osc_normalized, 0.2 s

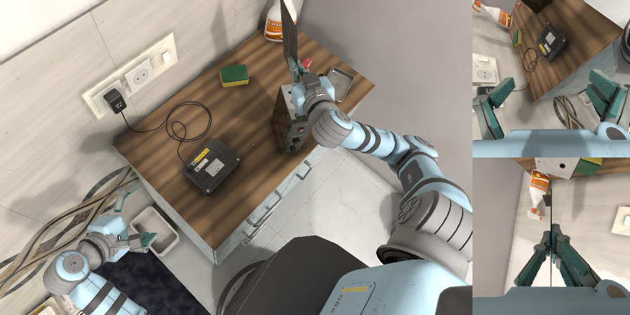R 413 -467 318, 69 -64 -34, 61 76 -22, 1. L 510 12 181, 8 -75 -66, -59 49 -64, 120. Camera 247 53 952, 20 -34 -92, -80 -59 4

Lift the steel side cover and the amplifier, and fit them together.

[0.131, 0.246, -0.035, 0.231, 0.044, 0.148, 0.99, -0.032, -0.013, -0.051, -0.023, -0.195, -0.223, -1.00]
